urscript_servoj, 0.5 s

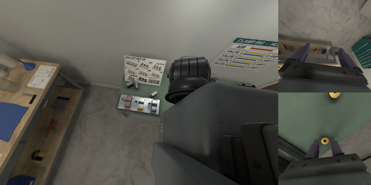R joints -21 48 -92 93 32 -42 13, -125 -247 33, 0 0 -100, -84 55 0, 39. L joints -20 -7 22 130 21 -84 -38, 337 423 304, 36 22 -91, -14 97 18, 94. Torso joints 741. Base. Head -80 69. Camera 170 -55 999, 6 -36 -93, -98 -17 0
servoj([-0.3719, 0.8317, -1.6121, 1.6303, 0.5559, -0.7325, 0.2205]) # right
rq_move(148) # right
servoj([-0.3463, -0.1148, 0.3837, 2.2666, 0.3670, -1.4682, -0.6632]) # left
rq_move(0) # left
set_torso([0.741])
set_base([0.000, 0.000, 0.0000])
set_head([-1.3971, 1.2003])

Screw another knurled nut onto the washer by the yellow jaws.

servoj([-0.3704, 0.8177, -1.6035, 1.5959, 0.5295, -0.7084, 0.2408]) # right
set_base([0.000, 0.000, -0.0002])
